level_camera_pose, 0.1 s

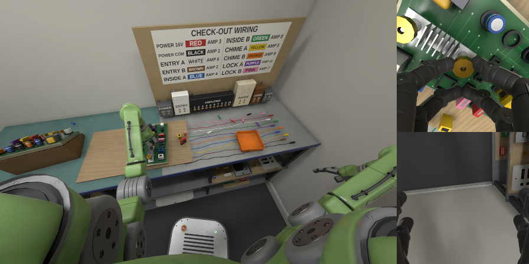R 565 584 163, 0 100 0, -12 0 99, 126, tips 18 -74 147, 18 74 147, -18 74 147, -18 -74 147. L -266 634 418, 6 100 6, -68 0 74, 17, tips 20 16 147, 18 -17 146, -18 -6 142, -18 5 142. Base. Camera 711, 0 79 62, 100 0 0
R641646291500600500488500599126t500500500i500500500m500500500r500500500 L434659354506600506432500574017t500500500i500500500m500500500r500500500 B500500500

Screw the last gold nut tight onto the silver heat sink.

L435659354509600503465500594001t498484494i500520491m500508496r500492496
